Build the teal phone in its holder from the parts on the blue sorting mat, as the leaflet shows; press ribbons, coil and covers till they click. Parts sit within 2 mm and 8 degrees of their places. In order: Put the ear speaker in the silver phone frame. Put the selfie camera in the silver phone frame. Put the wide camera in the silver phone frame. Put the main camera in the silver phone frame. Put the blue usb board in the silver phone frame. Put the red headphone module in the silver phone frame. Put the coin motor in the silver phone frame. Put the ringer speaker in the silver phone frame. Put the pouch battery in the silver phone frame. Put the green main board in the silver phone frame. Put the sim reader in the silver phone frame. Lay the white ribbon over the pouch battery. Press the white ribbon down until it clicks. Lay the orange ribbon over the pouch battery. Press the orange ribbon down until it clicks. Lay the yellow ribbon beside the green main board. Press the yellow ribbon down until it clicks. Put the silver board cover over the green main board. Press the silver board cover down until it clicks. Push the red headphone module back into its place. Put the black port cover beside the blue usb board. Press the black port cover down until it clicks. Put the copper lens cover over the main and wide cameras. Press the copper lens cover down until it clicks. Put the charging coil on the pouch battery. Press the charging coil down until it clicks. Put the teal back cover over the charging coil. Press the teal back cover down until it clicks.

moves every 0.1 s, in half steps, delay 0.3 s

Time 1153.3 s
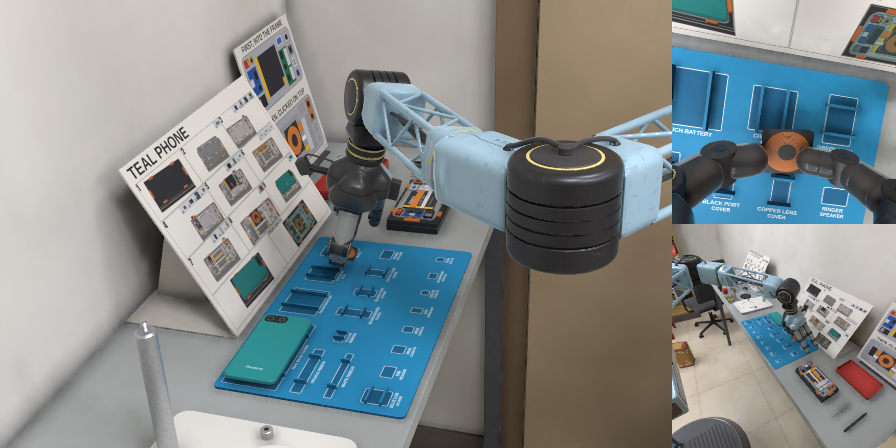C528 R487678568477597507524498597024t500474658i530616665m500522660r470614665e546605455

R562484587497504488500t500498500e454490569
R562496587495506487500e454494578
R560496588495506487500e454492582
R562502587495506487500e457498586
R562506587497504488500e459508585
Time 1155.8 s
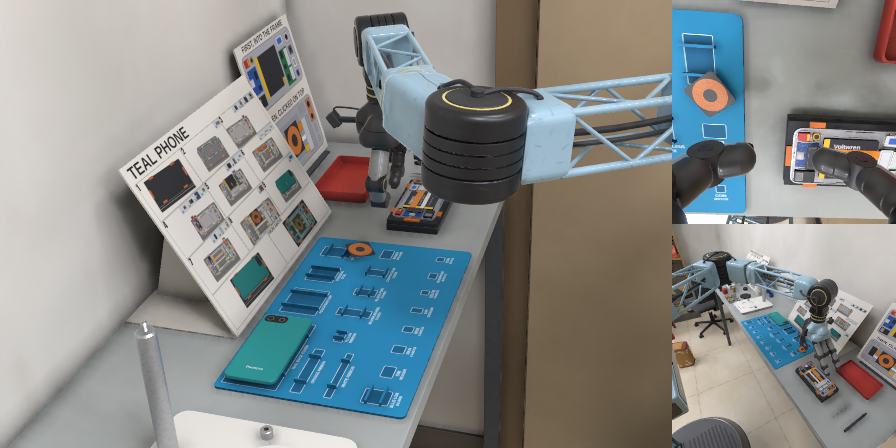C528 R505670599501600501533499594045t500465658i530624657m500533660r470625657e528600486

R475522475e506508487
R492516489e503506495
R497506496e501504498
hold
hold
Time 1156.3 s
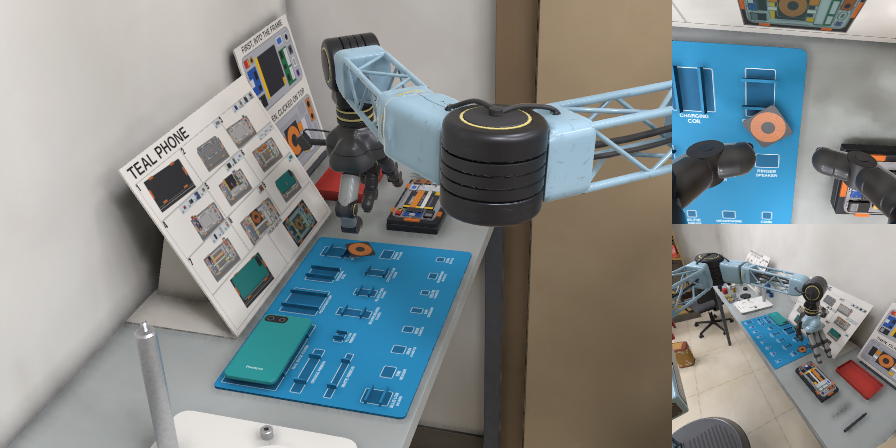C528 R494675587501600500533499594045t500465658i530624657m500533660r470625657e532602477

hold
hold
R498496495501488503500t500499500m500501500
R496496489505476504500
R495500487505468507500e514502476
R495508487507466508500e514510476
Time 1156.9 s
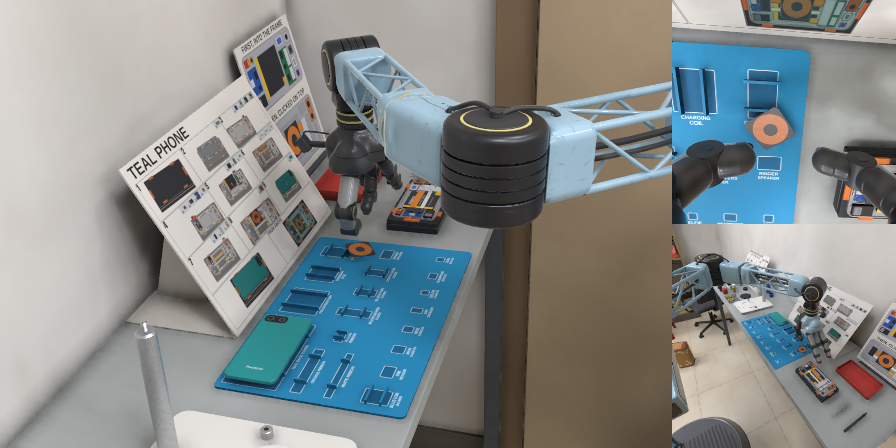C528 R494675586500600500533500595045t500465658i530624657m500533660r470625657e532603476

R496514489507464508500e513512477
R497516492507464508500e510508483
R502520496505466509500e507512490
R501518498503470508500e504510491
R503510499502482505500
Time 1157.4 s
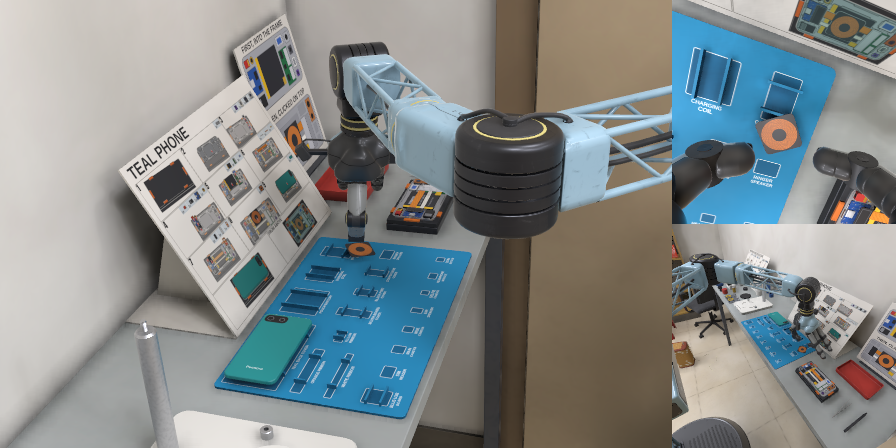C528 R493676584493600504504496600046t500464658i530624657m500534660r470625657e535603471

hold
hold
R498500499500500500500
hold
R500508500498500499500
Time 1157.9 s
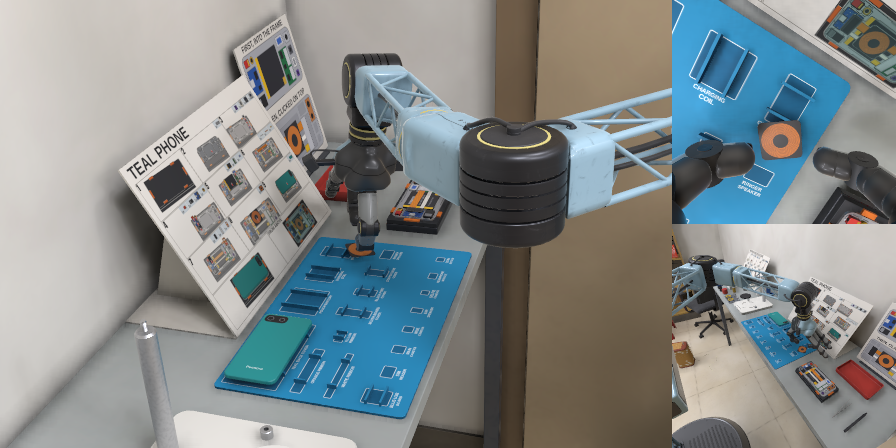C528 R493679583487599504487494599046t500464658i530624657m500534660r470625657e536605469

R502524501496500498500
R502534501
R500532500e498518504
R498520499e498520504
R498514499
R497504501
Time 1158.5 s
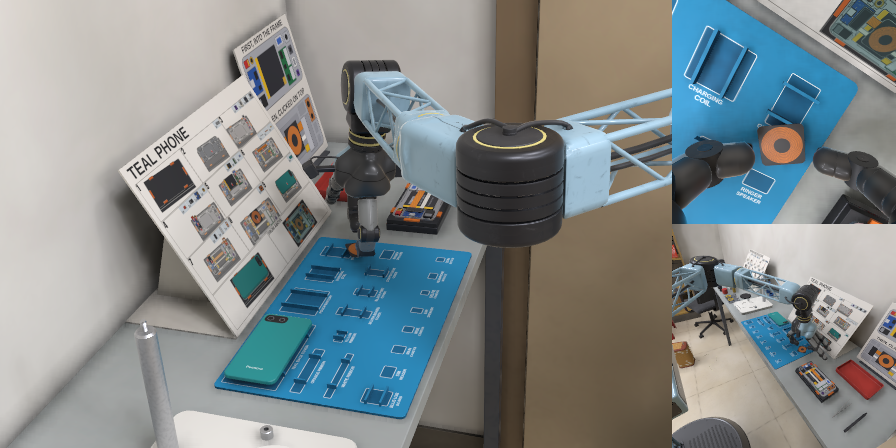C528 R493683583488599503487496599046t500464658i530624657m500534660r470625657e535606470

R500508500
hold
Rm500498500
R502502501t500504500m500495500
hold
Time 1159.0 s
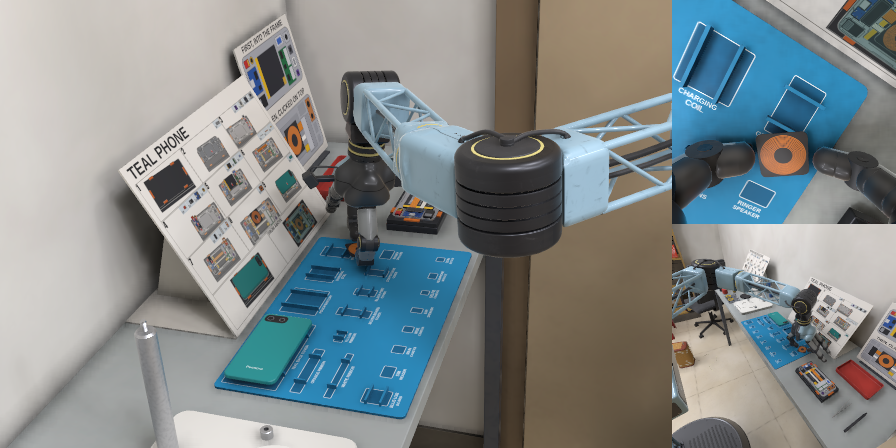C528 R492687583488599503487496599046t500464658i530624657m500534660r470625657e535609470

Rt500503500m500495500
Rt500505500m500495500
Rt500505500
Rt500501500m500499500
Rt500502499i500497503m500496498r500498502
Rt500502499i500495504r500495504
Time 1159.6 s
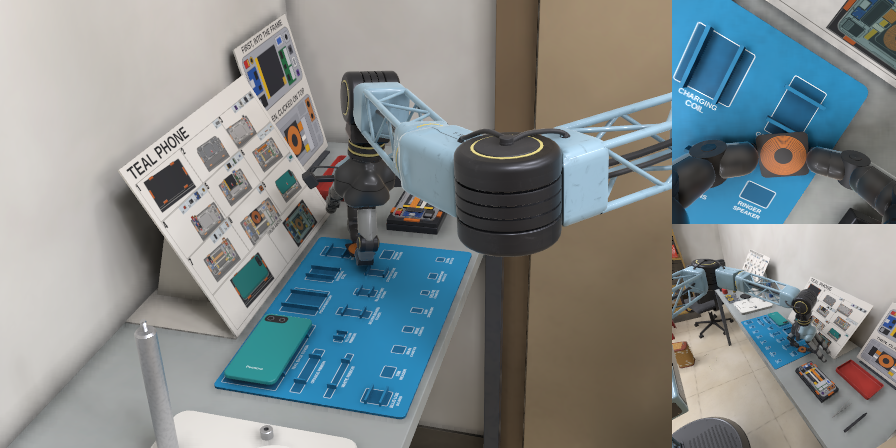C528 R492687583488599503487496599037t500467658i530624657m500528660r470625657e535608471

R500500500t500503499i500493506m500496499r500493506
Rt500503499i500492506m500495499r500493506
Ri500492506m500497500r500492506
Ri500492505r500495504
Ri500494504m500497499r500498501
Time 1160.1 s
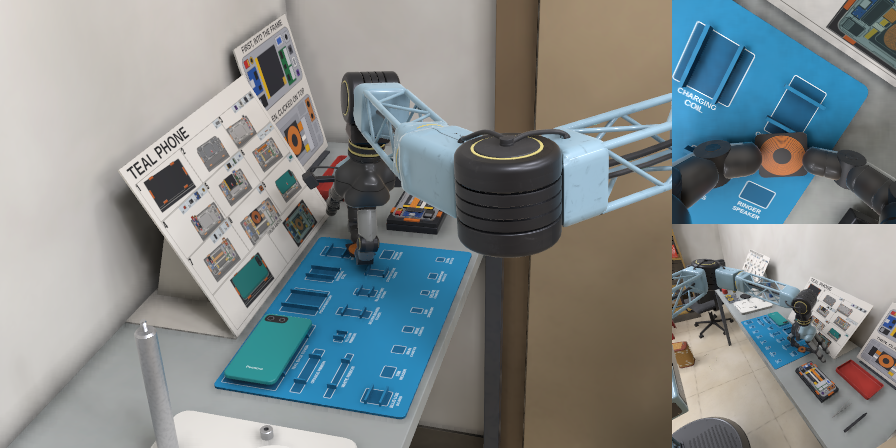C528 R492687583488599503487496599032t500470658i530620661m500525659r470620661e535609470

Ri500495503r500499501
Ri500498502r500499500
R500502500i500500501
Ri500501500r500502498
hold
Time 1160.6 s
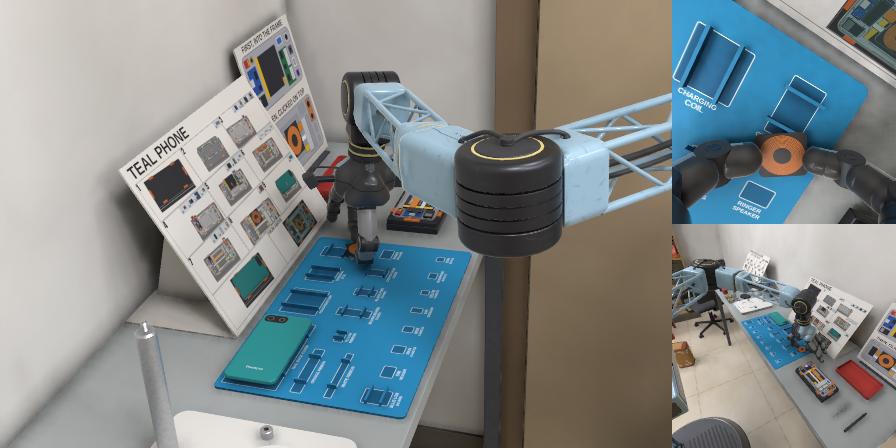C528 R492687583488599503487496599031t500470658i530609668m500525660r470614666e535609470

hold
Ri500499500r500506496
R499498502
R499490502
R501478503
R509462509498506499500i500501500e497478507
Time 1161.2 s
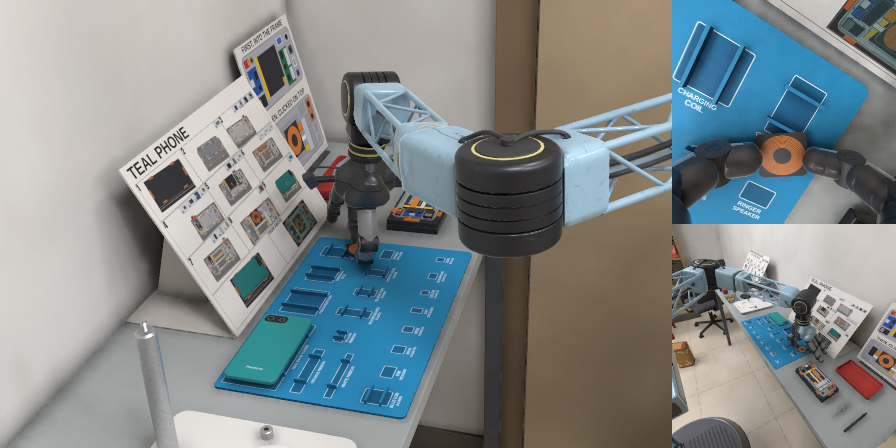C528 R492687583488599503487495599031t500470658i530609669m500525660r470611668e535609470

R519450520499514497500i500501499r500502498e492476516
R536448541498522495500i500501499e485476526
R549454559499528493500e478476541
R561468576497532492500t500502500i500502499r500505496e470482559
R568478581495532491500i500502499e466486570
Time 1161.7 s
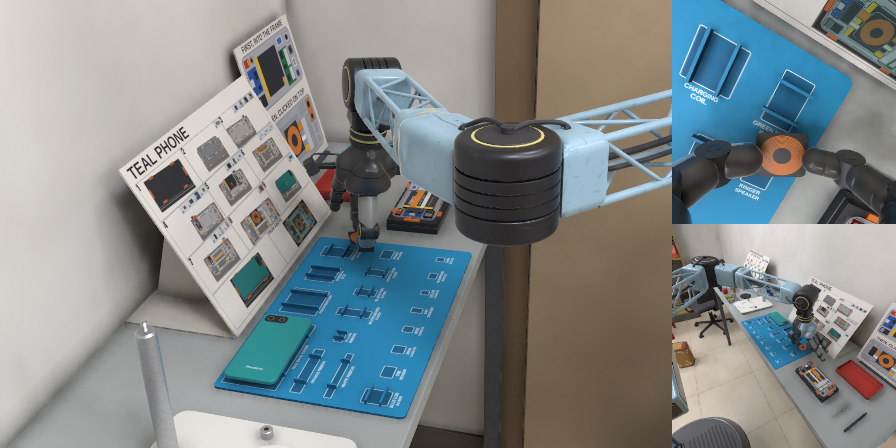C528 R494680585489599503491496600031t500471657i530609669m500525660r470614666e535605471

R570488585496532494500i500502499m500499500e466492577
R570500585496532494500i500502499m500501500r500506496e466500579
R565514578496530494500i500512491m500503501r500510491e469512574
R558526570496526494500i500512491r500509493e473516569
R541530548498518495500i500510492r500508493e482518551
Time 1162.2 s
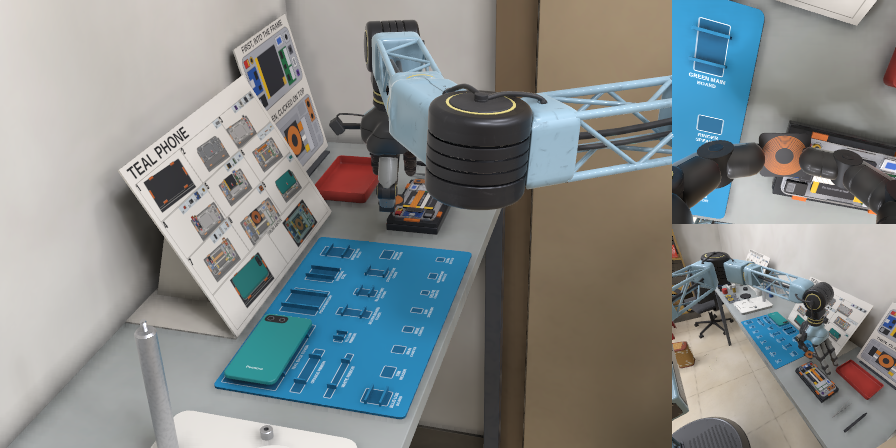C528 R509673603495600502517498599027t500472657i530611667m500522659r470613667e528600486

R524528529499512497500t500500501e490516531
R508518511e497512507
R503508504e499508502
hold
hold
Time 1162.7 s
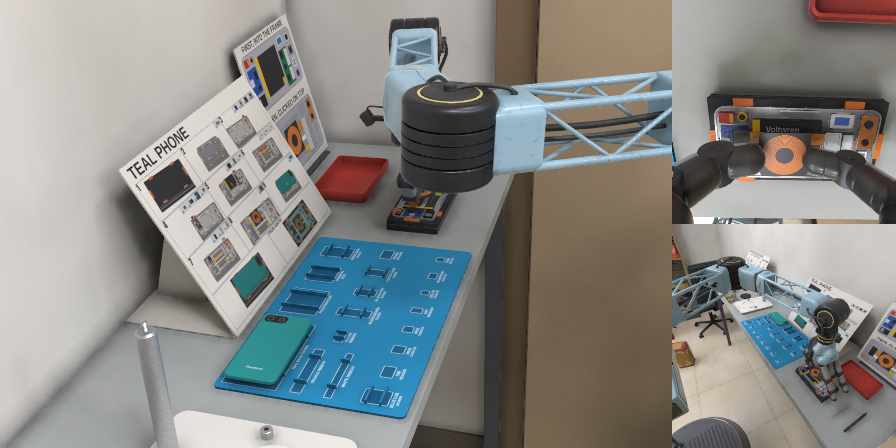C528 R521678617500600500536500593029t500473658i530625657m500525660r470624658e522603501

hold
R501506498498502499500
R501510498496504498500t500500499
R501512498
R500508500
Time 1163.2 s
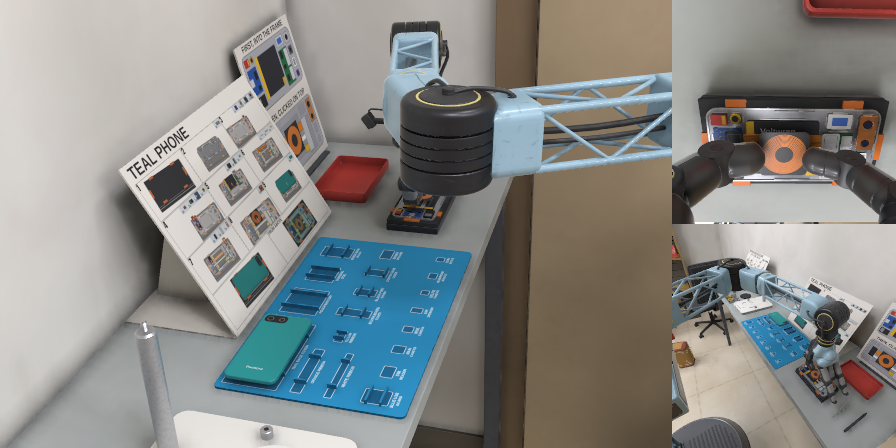C528 R522679618500600500537500593029t500472658i530624657m500525660r470625657e522604501

R500506500
Rt500498500m500502501
Rt500493500m500506500
Rt500490501m500510500
Rt500493500m500510500
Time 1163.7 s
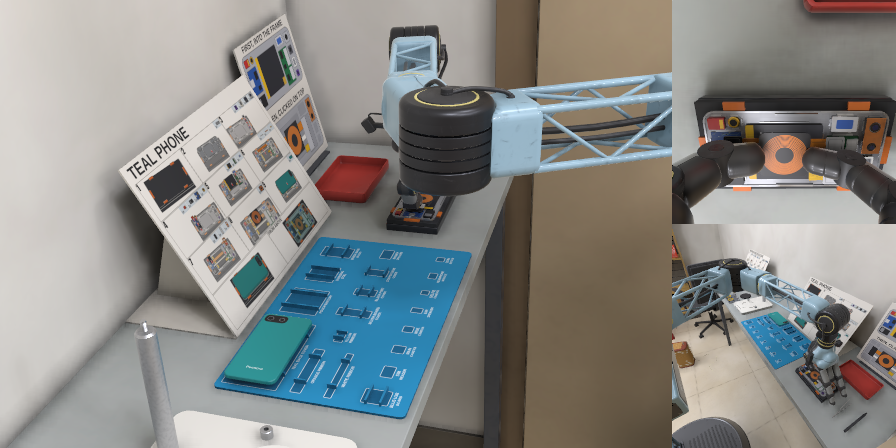C528 R522681617501600499538501592029t500472658i530624657m500525660r470625657e522605502

Rt500497500
Rt500499501m500500501
hold
Rm500497500
hold
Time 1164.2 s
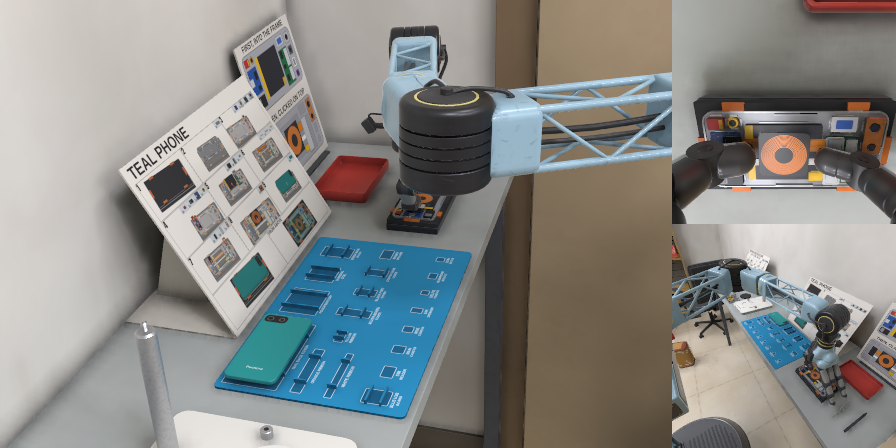C528 R522681617501600499538501592047t500465657i530624657m500535660r470625657e522605502

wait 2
R500498500
R500494500
R500488500t500500499
R503482499t500500499e501494498
Re500500500
R500494500
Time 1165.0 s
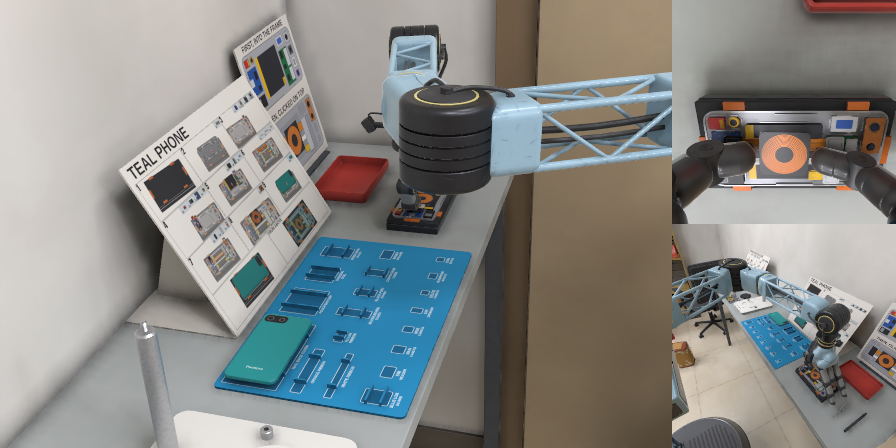C528 R522681617501600498538501592045t500465658i530624657m500533660r470625657e522604502

hold
hold
hold
R511500523507500499500
R522502542513500495500e497520512
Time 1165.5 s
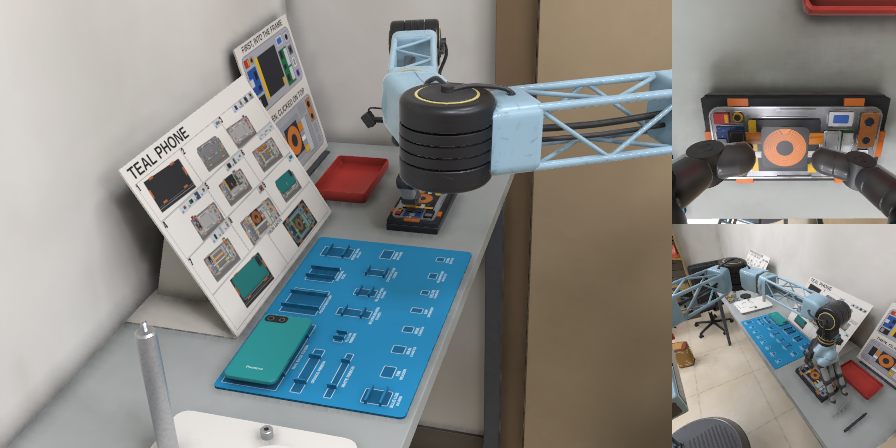C528 R522678617501600499538501592045t500465658i530624657m500533660r470625657e522604502

R523504544513500495500e496528513
R515504529509500495500
R508504515
R504510506
R502514501
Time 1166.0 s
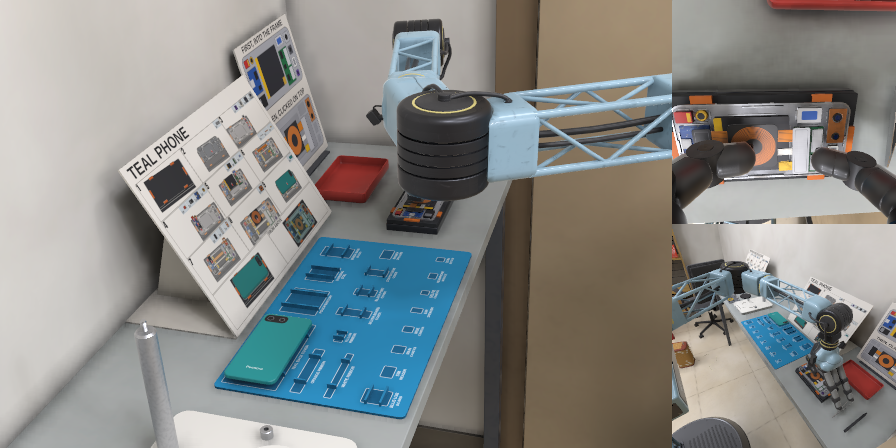C528 R525679624503600505538494592045t500465658i530624657m500533660r470625657e521607504

R500516500502500501500
R500512500
Rt500500502
hold
hold
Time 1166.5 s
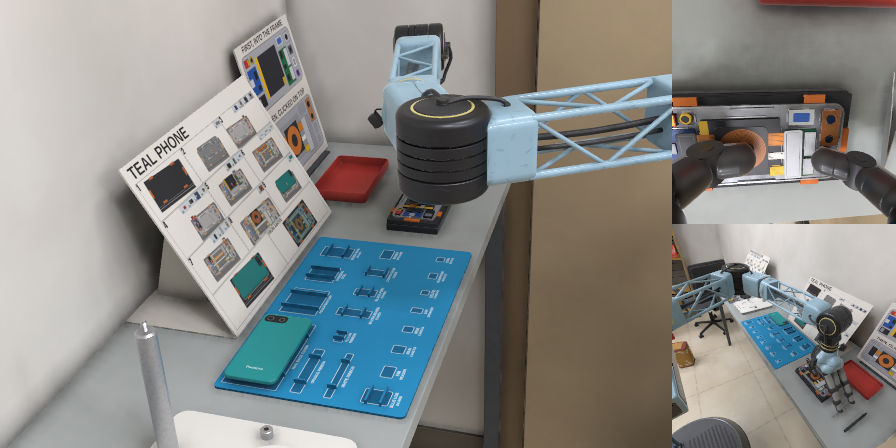C528 R526681625503600507538492592044t500465656i530624657m500533660r470625657e521608505

R501500503t500499503
R502492501e499504497
R499488497500500500500t500499503e501502498
R493484488497500501500
R482484467490500502500t500500499
R475486450485500504500e505466485
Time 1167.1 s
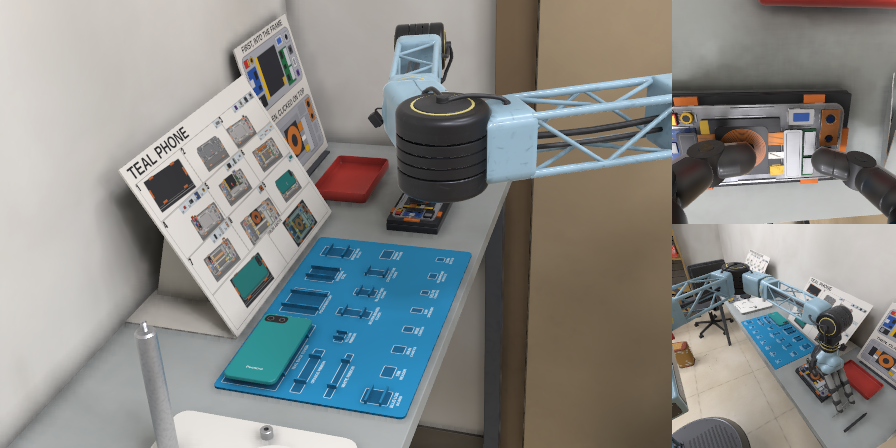C528 R526680625503600506538493592044t500465658i530624657m500533660r470625657e521608505

R480492459
R491498482495500502500
hold
hold
R502498501
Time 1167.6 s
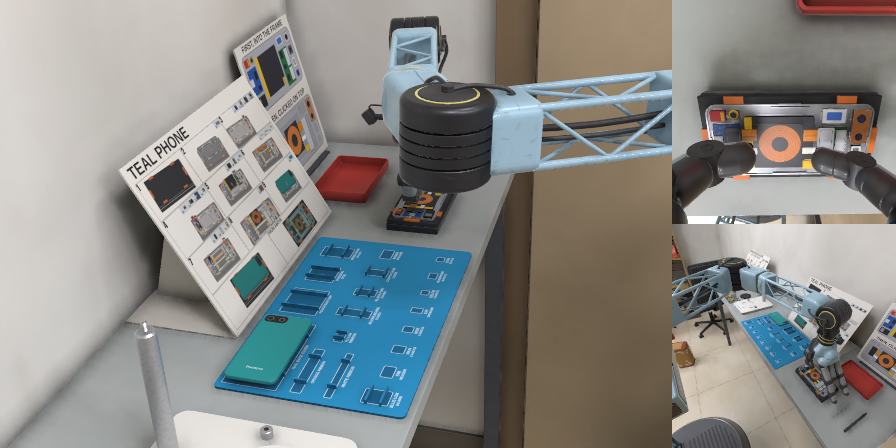C528 R522677617501600499538500592044t500465658i530624657m500533660r470625657e522603502

hold
hold
hold
hold
R502488501
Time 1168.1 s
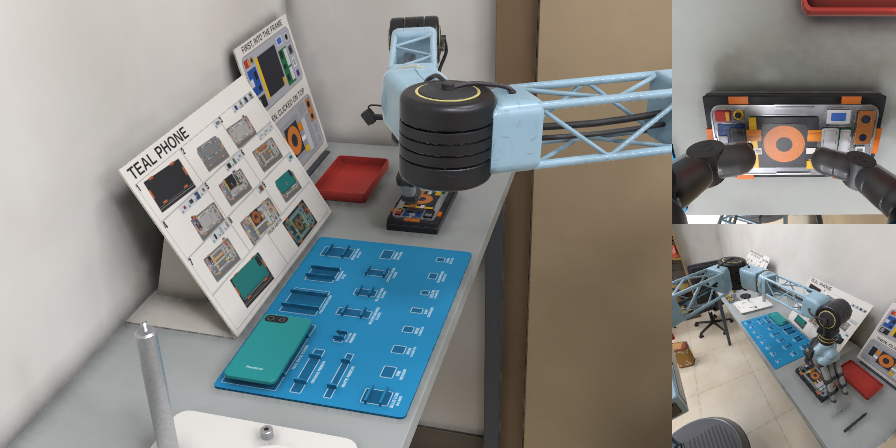C528 R522677617501600499539501592044t500465658i530624657m500533660r470625657e522603502

R502476501
R500466500e502480501
R499466497e502484501
R501476498e501490503
R500488500e500494504
Re500500500
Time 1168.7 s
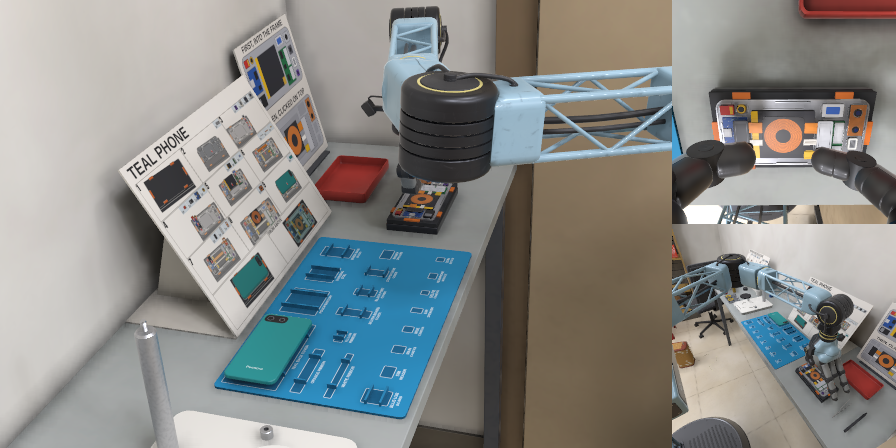C528 R522672617501600499538501592044t500465658i530624657m500533660r470625657e522600502

hold
hold
hold
hold
R500502500
hold
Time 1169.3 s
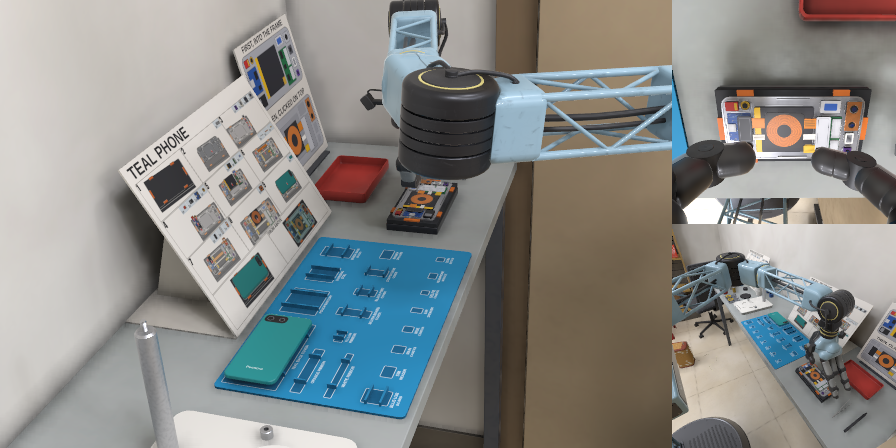C528 R522670617501600499538501592044t500465658i530624657m500533660r470625657e522599502

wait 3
Rt500494507i500496503m500506506r500495504
Rt500478517i500485511m500525517r500485512
Rt500460519i500480514m500545518r500474517
Rt500452511i500477513m500548510r500472516
Rt500468504i500487506r500479511
